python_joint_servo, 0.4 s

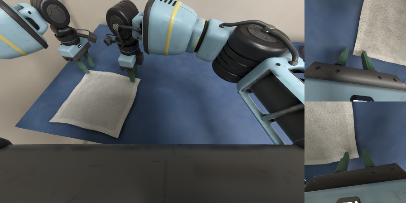R joints 124 -3 -87 67 -89 92 -8, 536 81 31, -3 2 -100, 98 -19 -4, 39. L joints 123 46 -85 84 90 -95 -62, 589 301 31, -3 0 -100, -98 19 3, 39. Torso joints 291. Base. Head 0 61. Camera 214 0 373, 48 0 -88, 0 -100 0
right.servo_j([2.169, -0.059, -1.527, 1.176, -1.552, 1.606, -0.144])
right.gripper.move(0.039)
left.servo_j([2.141, 0.796, -1.487, 1.472, 1.565, -1.657, -1.088])
left.gripper.move(0.039)
torso.move(0.291)
base.move(0.000, 0.000, 0.000)
head.move(0.001, 1.066)

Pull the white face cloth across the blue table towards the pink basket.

right.servo_j([2.143, -0.058, -1.543, 1.177, -1.571, 1.582, -0.145])
left.servo_j([2.111, 0.794, -1.491, 1.475, 1.546, -1.629, -1.085])
